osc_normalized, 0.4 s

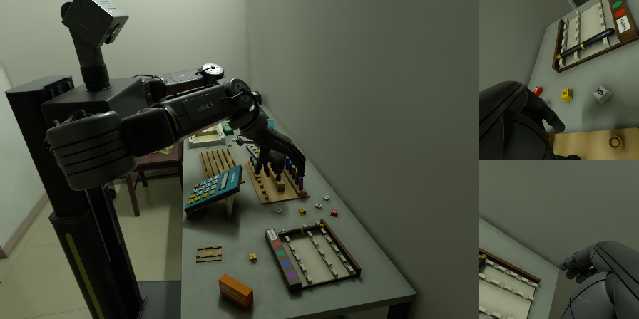R 528 -201 291, 0 0 -100, 100 0 0, 81, tips 13 -10 103, 17 89 104, 3 86 105, -11 89 102, -24 88 86. L 531 115 91, 0 0 -100, -71 71 0, 17, tips 13 -18 105, 13 -60 106, 5 -37 62, -8 -34 56, -18 -33 50. Base. Camera 478 -826 640, -6 89 -45, 100 3 -7

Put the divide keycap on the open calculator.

[0.000, 0.000, 0.000, 0.000, 0.000, 0.000, -0.52, 0.000, 0.000, 0.000, -0.015, 0.000, 0.000, 0.013, -0.252, -0.263, 0.011, -0.310, -0.275, 0.035, -0.340, -0.219, 0.000, 0.000, 0.000, 0.000, 0.000, 0.000, 0.58, 0.000, 0.000, 0.000, 0.000, 0.000, 0.000, 0.000, 0.000, 0.000, 0.000, 0.000, 0.000, 0.000, 0.000, 0.000, 0.000, 0.000, 0.000]
